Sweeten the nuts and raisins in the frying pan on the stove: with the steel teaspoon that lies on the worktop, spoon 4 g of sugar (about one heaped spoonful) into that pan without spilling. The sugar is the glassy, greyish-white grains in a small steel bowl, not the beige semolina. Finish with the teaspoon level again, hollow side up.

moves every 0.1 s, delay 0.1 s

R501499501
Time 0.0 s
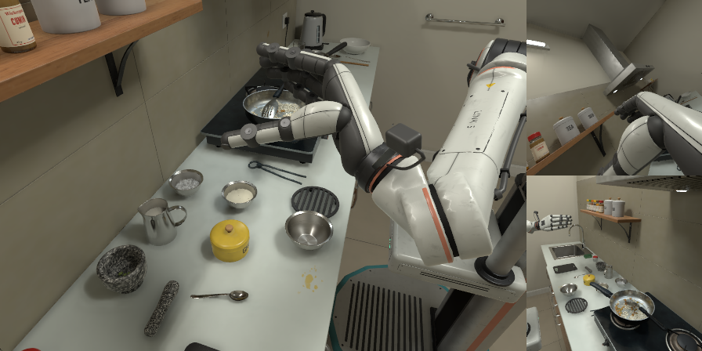C539 R495547359407509535529459587136t521485675i530648677m506649678r482650673l460647646e607551392

Ri499500500m500498500
Ri497500500m500473498r500485502l500497502
Ri494500500m501437479r501441491l502469509
Ri493500499m502423446r502416458l509424494
Rm503445439r503430425l510414454
Rm502478457r502470440l506446436
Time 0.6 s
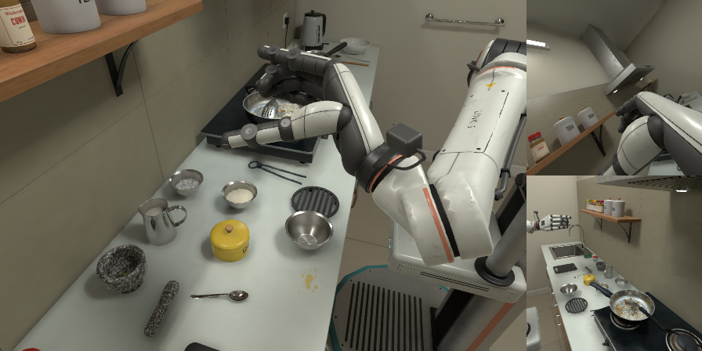C539 R495547359407509535529459587103t521484675i523646677m507572639r484572646l466587650e607551392

Rm501496484r501494471l501487452
Rm500499491r501500495l499502479
Ri500501500m500500494r501500493l501501491
R499500501500499499500t500506501i500496500l501500495
R498500500501499497500t500511501i500490500
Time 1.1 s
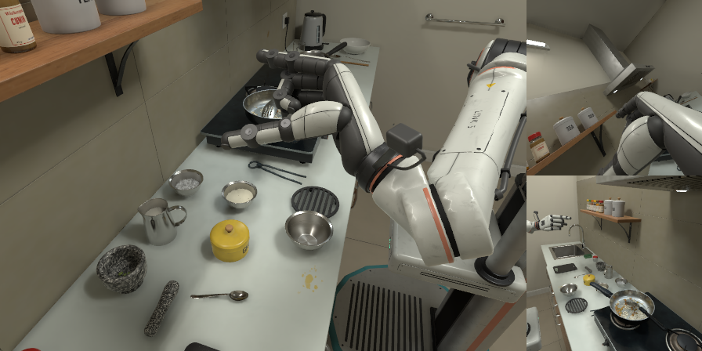C539 R495547359407510535529459587097t521485675i522643678m509562606r486557597l469555586e607551392

R497500499503498494500t500513501i500488500
R495501497504496491500t500513500i500489499
R493502496505495488500t500512500i500488500
R491504494506493486500t499512500i499488500
R490504493506492485500t500513500i500487499
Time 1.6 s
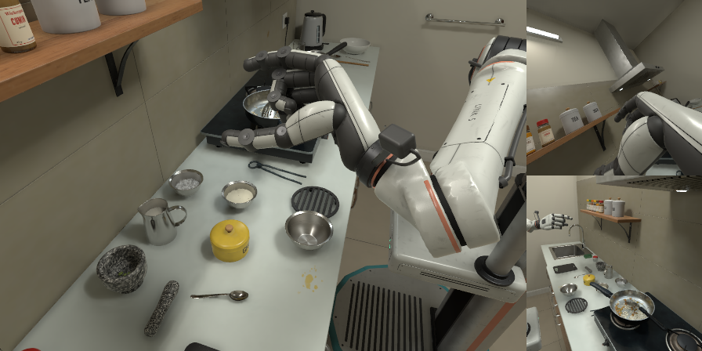C539 R491549356407522531516449585067t522505677i522624678m509562606r486557594l470555584e609550394

R490504494506492484500t500512500i500488494
R490505494506491484500t500510499i500488486
R490506494505490485500t500509494i501488480
R489506495505490485500t500510486i502490485
R489506496506490485500t501509484i502490493
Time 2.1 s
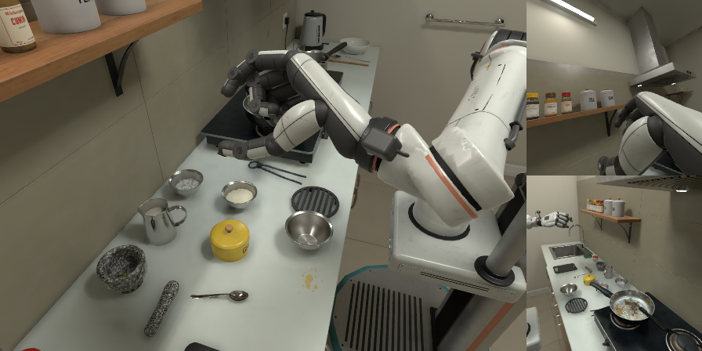C539 R485553352413545520487440579038t522523673i523601660m509562606r486557594l470555584e611548398

R489506497506490486500t500503491i501490499
R489507497506490486500t502506491i501494500
R489509497506490485500t502510494i501495500
R489509497506489486500t502511495i501496500
R489509498505488487500t501508498i500496500
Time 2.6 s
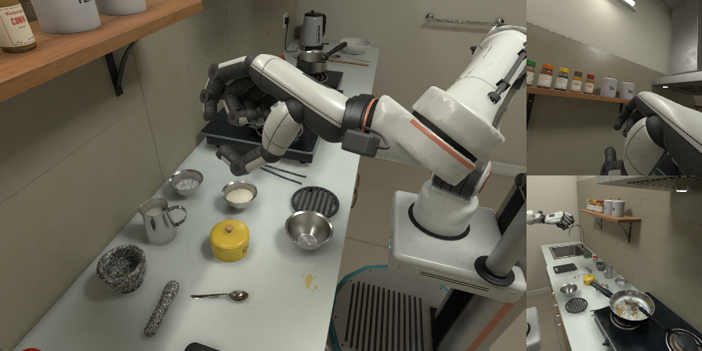C539 R479559348426566512456439566019t524536655i525591657m509562606r486557594l470555584e611547401

R489510498505488487500
R490511498505488487500
R490512498506488487500t500501500
R490513499505488487500
R490515500505487488500t500502501
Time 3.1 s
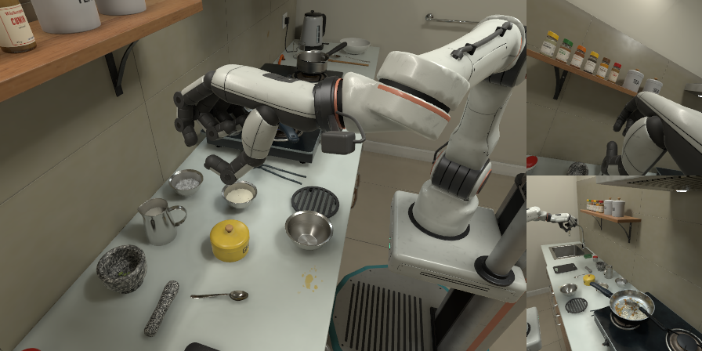C539 R474566346442582506430447547012t524542654i525589657m509562606r486557594l470555584e609547403

R490515500505487488500t500501500i500498499
R491516500505487488500t500505498i501493497m500500497r500500496l501501498
R491517500505486489500t500502499i500498499m500500499r500500499l501500500
R491518501504486490500t500501501i500501501m500500501l500500501
R491519501504485490500t500499501
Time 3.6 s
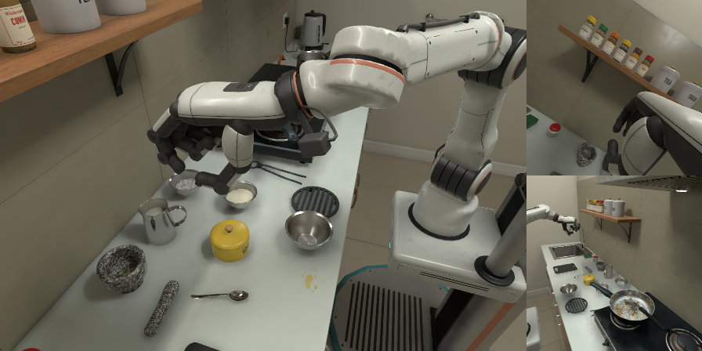C539 R469576345461592503411461522006t524546654i525585655m509562604r486557593l470556584e605549404

R492521501504485490500
R492522502504485490500
R493522502504485490500
R493523502503484491500
R493525503503484492500
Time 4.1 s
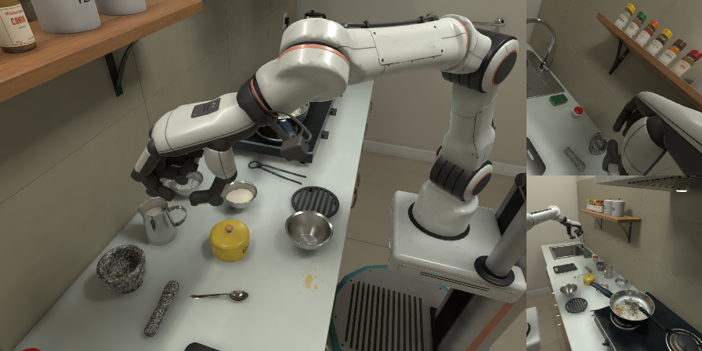C539 R465588345478598503403478493008t524545654i525588657m509562606r486557593l470556585e597551404

R494526504503484492500
R495526503502484492500
R495526504501484493500
R495527505501484493500
R496528505501484493500
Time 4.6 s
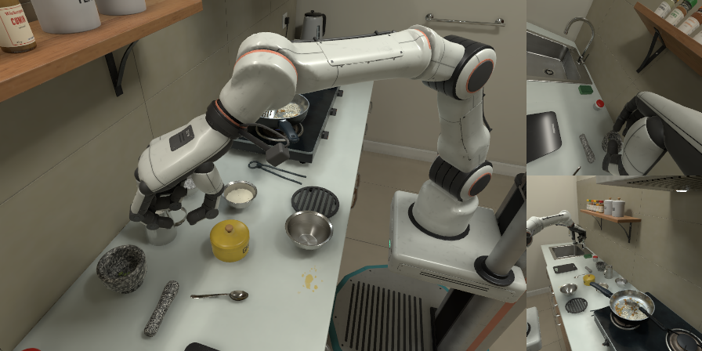C539 R462603346491599504407493463008t524545654i525588657m509562606r486557593l470556585e588555404

R497529505501483494500
R497530506501483494500
R498530507500483494500
R499531507499483495500
R499531508499483495500
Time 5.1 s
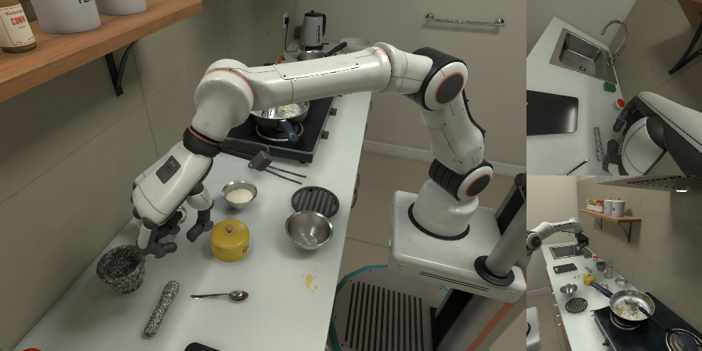C539 R460620349500600506424504435008t524545654i525588657m509562606r486557593l470556585e578562406

R500532508499482495500
R500533509498482496500
R501533508497483496500
R502533509497483496500
R503535510498482497500
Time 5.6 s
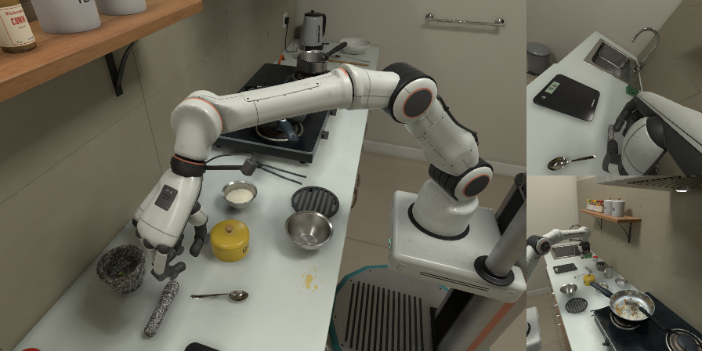C539 R460638353506600505450507414008t524545654i525588657m509562606r486557593l470556585e567571408

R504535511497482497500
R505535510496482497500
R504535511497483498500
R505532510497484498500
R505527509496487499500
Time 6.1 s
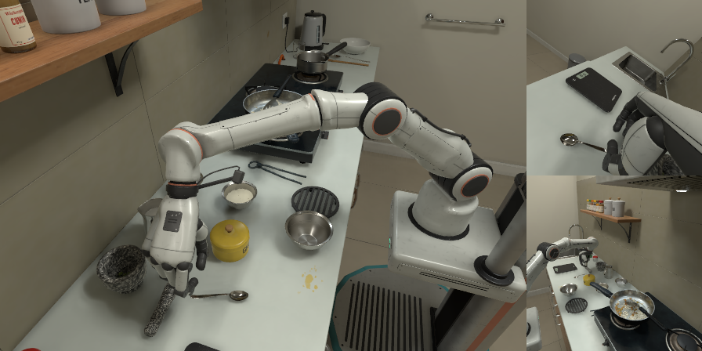C539 R461657358508600503482504402008t524545654i525588657m509562606r486557593l470556585e557583410

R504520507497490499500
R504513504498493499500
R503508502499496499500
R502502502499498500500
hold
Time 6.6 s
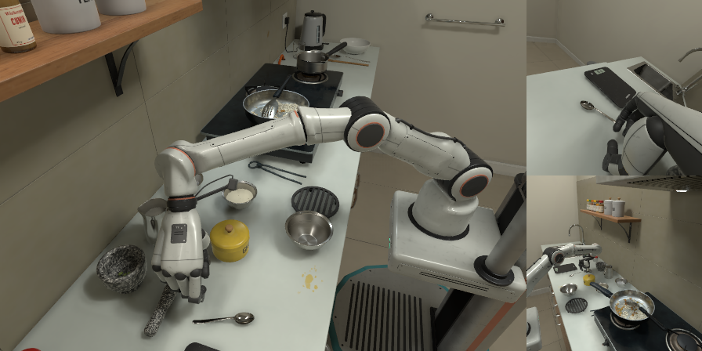C539 R462666360509600500497500400008t524545654i525588657m509562606r486557593l470556585e554589411

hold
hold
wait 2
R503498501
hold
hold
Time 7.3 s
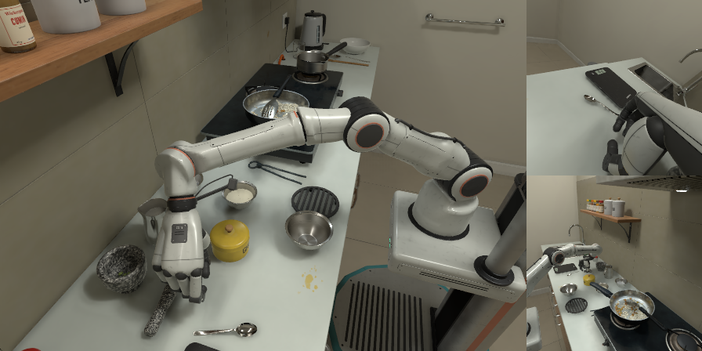C539 R463666360509600500497500400008t524545654i525588657m509562606r486557593l470556585e554588411

hold
R507500495t500501500i500499500
R513502487500498499500t500504499i500497499m500500499r499500499l501500499
R521504479500497499500t500501500i500499500m500501500r500500501l501500500
R525506474501496499500t500504499i500497498m500500499r500500499l500500499
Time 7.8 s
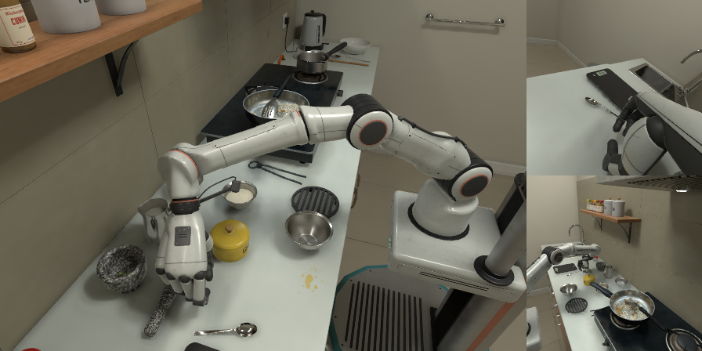C539 R466667356510600500499500400005t524547654i525586656m509562605r486557593l470556584e556585409

R528506472500496499500t500500501i499500500m500500501r500500501l500500501
R526506472500496498500i500500501
R522505478500497498500i500501501
R516503485500498499500
R509500493l500500499
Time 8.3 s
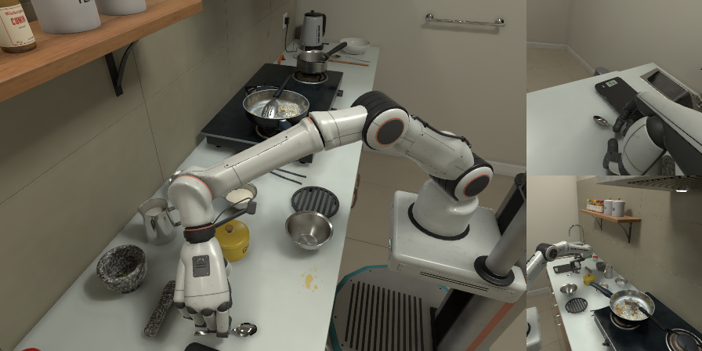C539 R479671342512599501506501400005t524548655i525587657m509562606r486557594l470556585e560581403

hold
R501499501499500500500
R501499501
R501499500
R501499498
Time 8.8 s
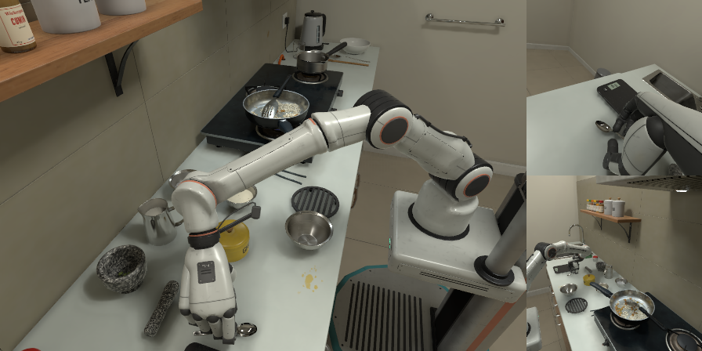C539 R480671341512599501506500400005t524547655i525587657m509562606r486557594l469556584e560581403

R501499497
R501499496
R501500496
R502501496
R502501497
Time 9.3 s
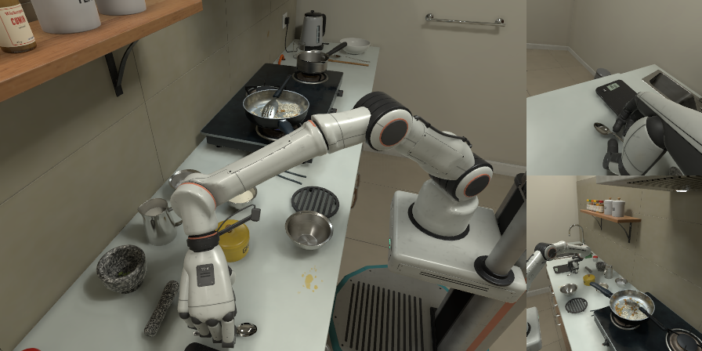C539 R480672339512599501506500400005t524547655i525587657m509562606r486557594l469556584e560582401

R502501497
R501502497
R501503498
R501503499
R501503500
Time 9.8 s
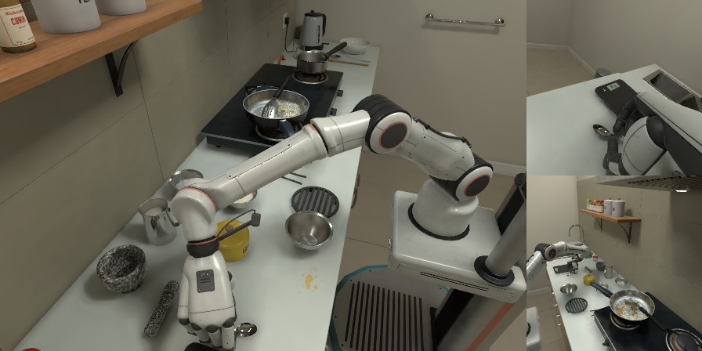C539 R480674337513599501506500400005t524547655i525587657m509562606r486557594l469556584e560583401

R501504500
R501504501
R502504501
R502504501
R501504500
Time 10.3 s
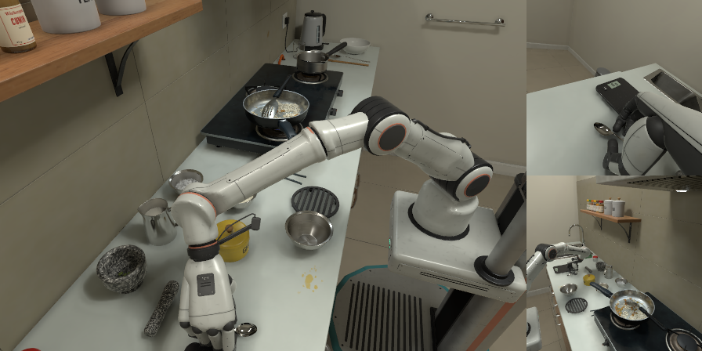C539 R480676337512599501506500400005t524547655i525586657m509562606r486557594l469556584e559583400

R501498501
hold
R501498500
hold
hold
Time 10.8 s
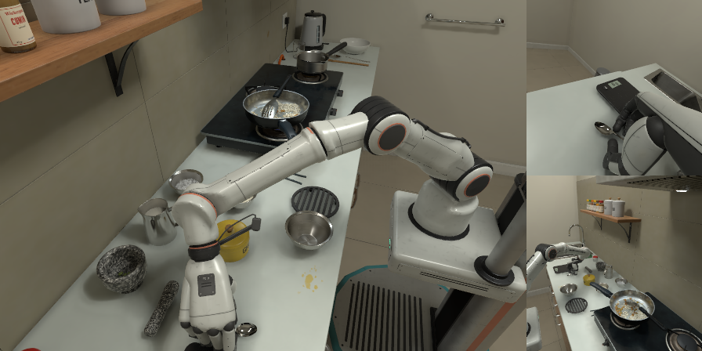C539 R480676337512599501506500400005t525547655i525586657m509562606r486557594l469556584e559583400

hold
R502497500t500502500i500498500
R504496501t500504499i500497499m500500499r500500499
R508497501t500501500i500498500m500501500r500501500
R510498501t500504498i500496498m500500499r500500499l501500499
R513498501t500499500i500500501m500500501r500500501l501500500
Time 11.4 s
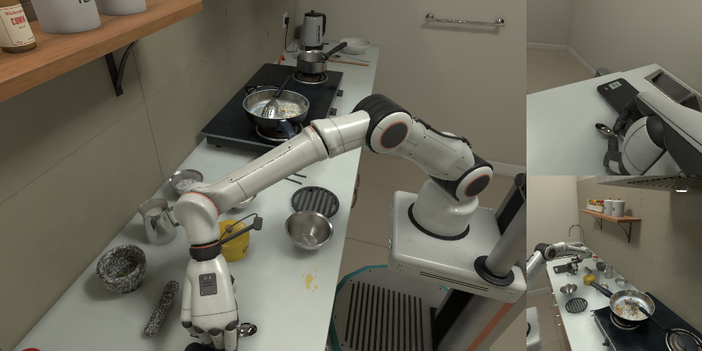C539 R482676337512599501506500400002t525550654i525584656m509562605r486557593l469556584e560582401

R515499502
R517499502i500501501
R517499502
R517498502
R517498502
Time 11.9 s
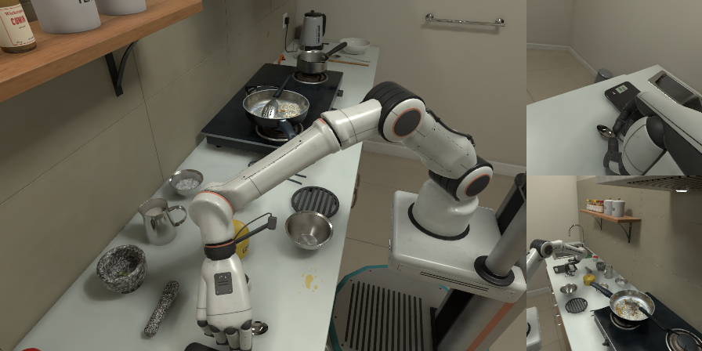C539 R490676338512599501506500400002t524549654i526584657m509562606r486557594l470556584e566574402

R516499501
R515499501
R512499501
R509499501t500498500i500502499
R505498501t500496500i499504499
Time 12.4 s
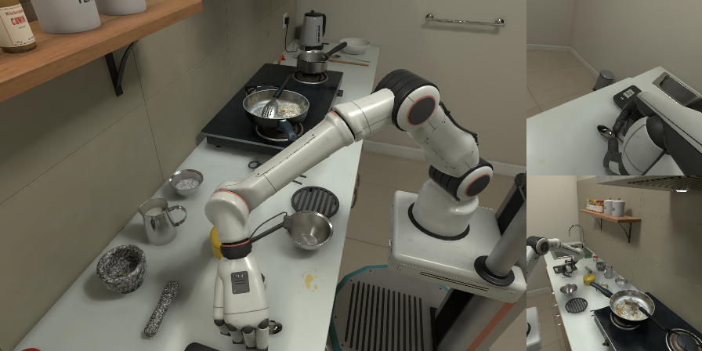C539 R497676338512599501506500400003t524549654i526584657m509562606r486557594l470556584e571569402

R500498501
R492498500500500499500
R485499500500500498500
R476500499500500497500
R470500499500500496500
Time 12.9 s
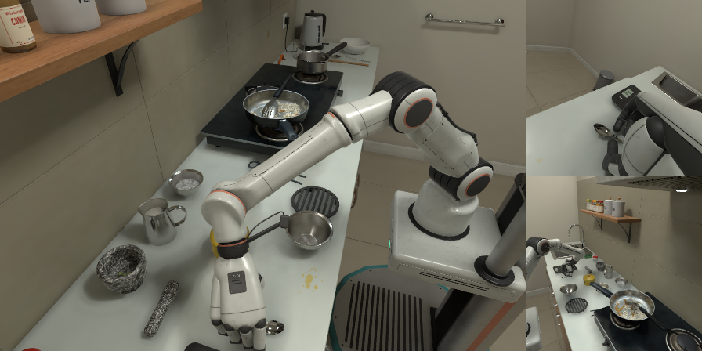C539 R493675338514599501506500400008t524545654i525588656m509562606r486557594l470556584e565575401

R473500499500500496500
R481499499
R491499500500500500500
hold
hold
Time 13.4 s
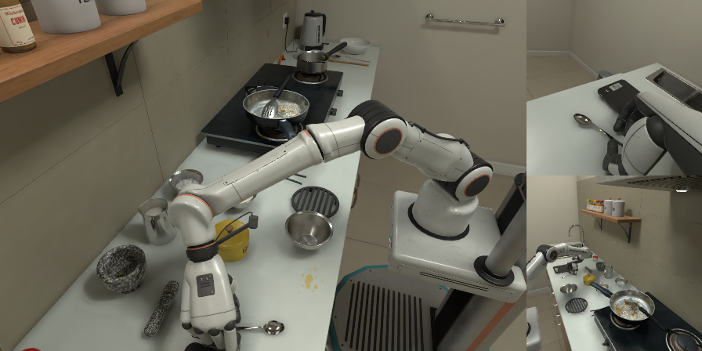C539 R483676337519598501507500400008t524545654i525588656m509562606r486557594l470556584e558586400

hold
R500499500500501500500
R499499501500503500500
R498499503500503500500
R497500504
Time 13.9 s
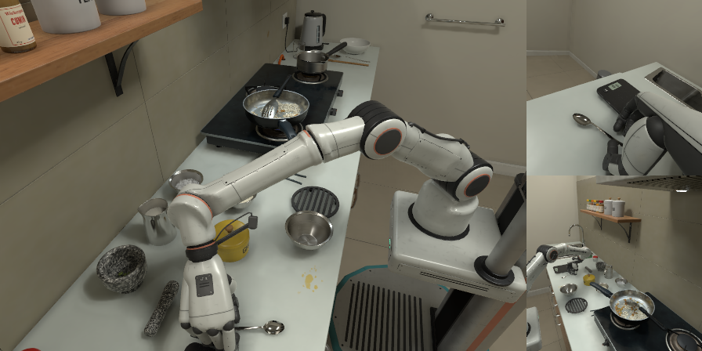C539 R482676337519598501505500400008t524545654i525588656m509562606r486557594l470556584e558586400

R498502502
R500503501
R501503500
R501504501
R501498501i500500501
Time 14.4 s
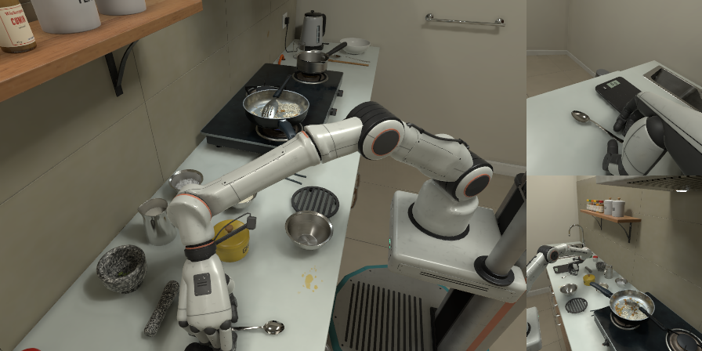C539 R481677338519598501503500400008t525545654i525588656m509562606r486557594l470556584e557587401

hold
hold
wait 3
Rt500504500i500496500
Rt500505500i501495500
Ri501495500
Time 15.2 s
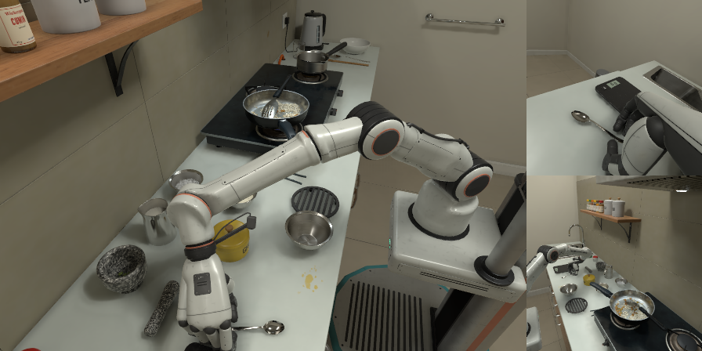C539 R481677338519598501503500400006t525547654i525586657m509562606r486557594l470556584e557586401

Rt500503500i501495500
Rt500502500i500495500
R501499500t500503500i500495500
Rt500503500i500495500
Rt500504500i501495500
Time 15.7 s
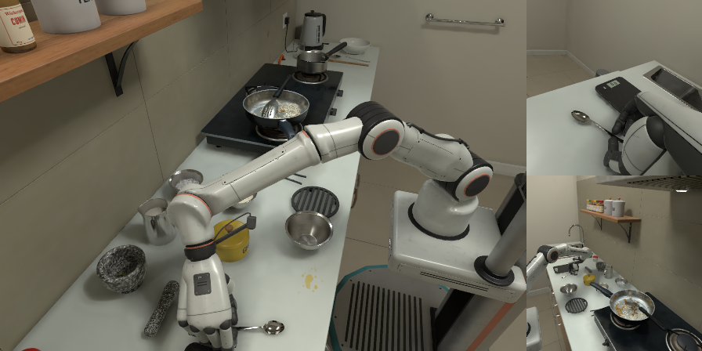C539 R481677338519598501503500400000t525552655i526579657m509562606r486557594l470556584e557587401

Rt500504500i501495500
R501500501t500499500i500499500
Rt500503498i500496497m500500499r500500498l500500499
Rm500500497r500500497l500500498
Rt500504498m500500496r500501497
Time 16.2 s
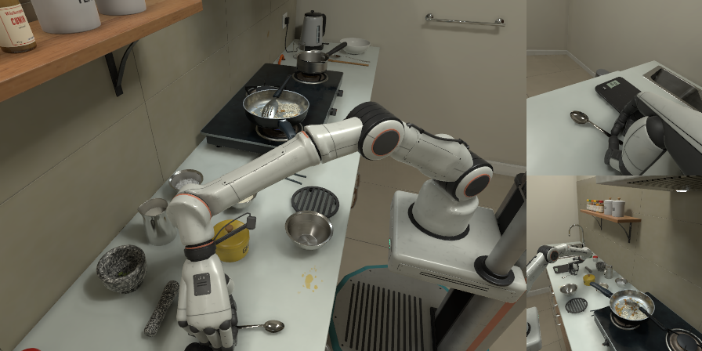C539 R481677338519598501503500400000t525554654i526575656m509562605r486557593l470556584e557587401

Rr500501497l500500498
hold
hold
R502496501
R502493501
R501489500
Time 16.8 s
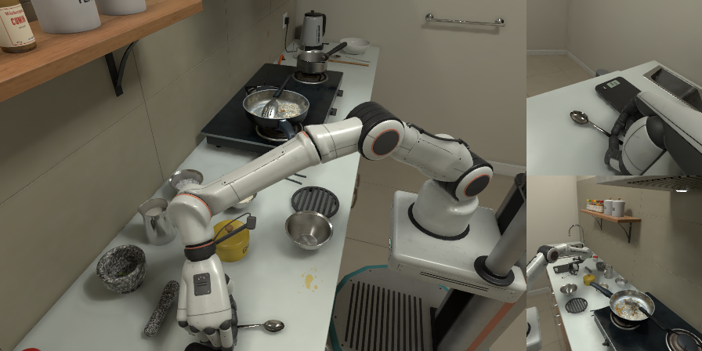C539 R481676338519598501503500400000t525554654i526575656m509562602r486558590l469556581e557586401

R501486500t501505498i501495499m500500498r500500499l501501499
R501482500
R501481500t501507497i501494497r500500498l501501499
R501488501t501506497i501496497m500500499l500500499
Rt500505498i500497498
